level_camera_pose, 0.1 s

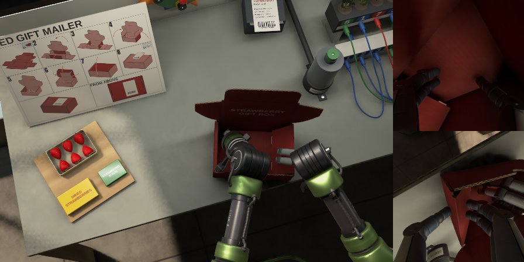R 254 1305 330, -32 90 29, -94 -35 4, 25, tips 0 -21 144, 12 22 146, -12 20 146. L 136 1347 361, 25 95 17, -66 4 75, 66, tips 0 42 145, 12 -42 146, -12 -42 147. Base. Camera 2168, 0 95 30, 100 0 0
R563826332468590529406465504025t500500500i500500500m500500500 L534837340525595517434504575066t500500500i500500500m500500500 B500500500

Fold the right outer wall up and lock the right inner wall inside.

R564828332474592528404472504020t500503500i500497500m500497500 L534840339526595516434506575070t500502501i500497501
